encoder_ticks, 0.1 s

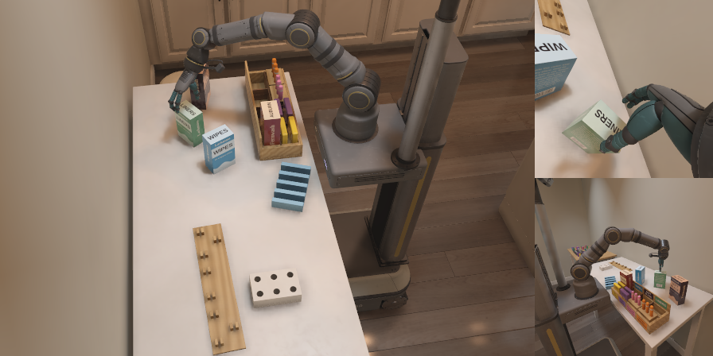R joints 24 40 2 72 38 53 -79, 593 -117 160, 0 0 -100, 80 60 0, 74, tips 13 -4 105, 18 82 105, 3 82 105. Torso joints 575. Base. Camera 529 1254 1373, -9 -64 -76, -99 14 1
2323,2503,2075,2872,2480,2655,1150,74,13,-4,105,18,82,105,3,82,105,575,0,0,2048

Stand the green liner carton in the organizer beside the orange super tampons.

2326,2509,2078,2877,2483,2646,1141,74,13,-4,105,18,82,105,3,83,105,575,0,0,2048
